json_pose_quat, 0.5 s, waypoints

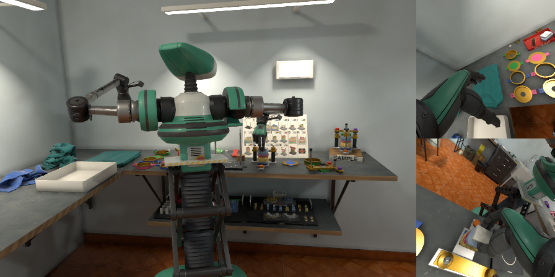R 270 -426 116, -1 -1 -100, -88 47 0, 34, tips 14 18 124, 24 67 125, 6 68 125, -11 43 56, -22 42 51. L 398 332 336, 0 1 -100, -100 -1 0, 96, tips 15 12 123, 21 -106 124, 4 -106 125, -13 -107 122, -28 -104 102. Base. Camera -1461 141 523, 97 -14 -19, -15 -99 -3
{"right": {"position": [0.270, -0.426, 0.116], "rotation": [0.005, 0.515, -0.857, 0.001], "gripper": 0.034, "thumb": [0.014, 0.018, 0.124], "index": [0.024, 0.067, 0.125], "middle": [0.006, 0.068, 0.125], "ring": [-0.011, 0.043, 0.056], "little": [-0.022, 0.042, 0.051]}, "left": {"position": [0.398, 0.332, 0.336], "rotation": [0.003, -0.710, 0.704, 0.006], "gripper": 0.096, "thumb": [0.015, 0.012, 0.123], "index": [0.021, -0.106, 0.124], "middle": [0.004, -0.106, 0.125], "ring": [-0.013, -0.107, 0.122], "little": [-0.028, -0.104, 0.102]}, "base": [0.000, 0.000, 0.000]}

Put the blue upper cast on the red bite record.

{"right": {"gripper": 0.037, "thumb": [0.014, 0.017, 0.124], "index": [0.024, 0.069, 0.126], "middle": [0.006, 0.070, 0.125]}}
